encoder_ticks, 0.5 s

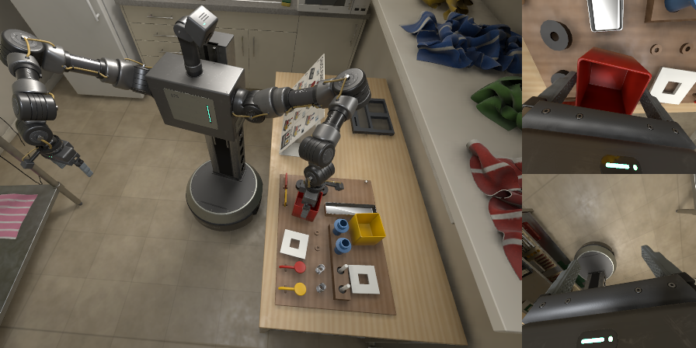R joints 137 33 -129 103 -72 35 152, 512 -302 153, 0 0 -100, 0 -100 0, 110. L joints -1 121 -7 119 -67 23 30, 337 555 78, 0 0 -100, 100 -4 0, 110. Torso joints 612. Base. Camera 819 499 949, -53 -15 -84, -30 95 2
3609,2420,576,3217,1233,2448,3778,110,2034,3429,1965,3397,1288,2312,2385,110,612,0,0,2048

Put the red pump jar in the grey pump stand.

3609,2421,575,3218,1233,2447,3778,110,2041,3440,1969,3395,1284,2328,2378,81,612,0,0,2048
